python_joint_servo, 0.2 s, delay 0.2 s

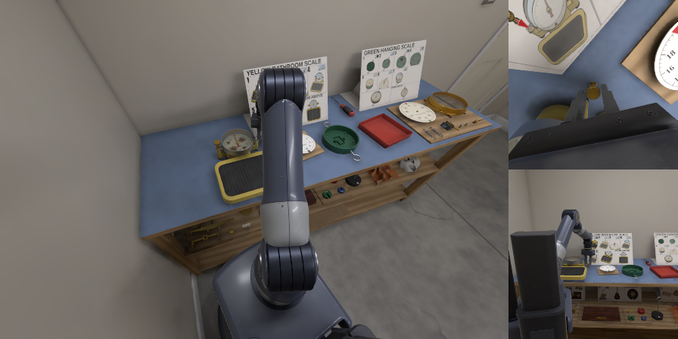R joints 28 56 60 -1 65 -167, 565 -267 43, -2 0 -100, -64 -77 1, 31. Torso joints 476. Base. Camera 6 115 675, 53 -31 -79, -51 -86 0
arm.servo_j([0.482, 0.973, 1.052, -0.010, 1.128, -2.922])
arm.gripper.move(0.031)
torso.move(0.476)
base.move(0.000, 0.000, 0.000)

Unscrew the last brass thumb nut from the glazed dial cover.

arm.servo_j([0.483, 0.964, 1.052, -0.010, 1.137, -2.923])
arm.gripper.move(0.038)
